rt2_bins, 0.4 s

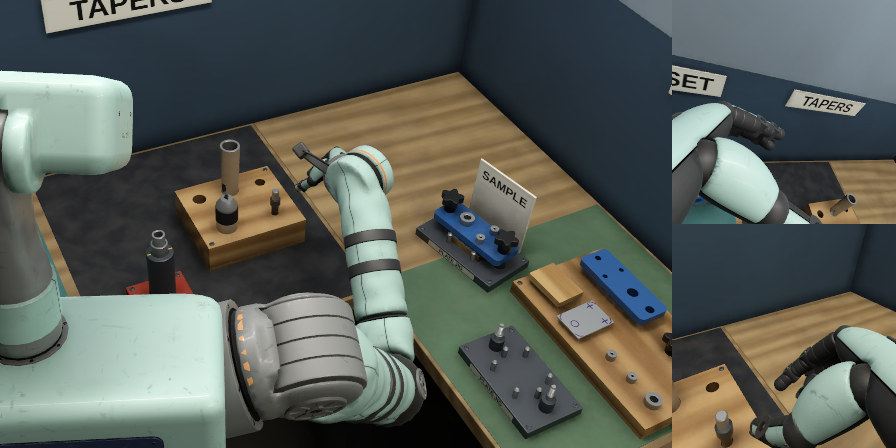R 577 -300 993, 35 55 -76, 84 -54 0, 16, tips 13 19 105, 13 60 105, 5 36 62. L 438 157 1309, 24 -89 -40, -91 -35 23, 81, tips 13 10 103, 18 -89 104, 3 -89 105. Camera -492 -159 1900, 72 -13 -68, -11 -99 8

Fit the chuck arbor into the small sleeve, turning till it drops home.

0 138 146 109 128 128 128 203 128 128 128 128 128 128 128 128 128 128 128 128 128 128 128 0 128 128 128 128 128 128 128 128 128
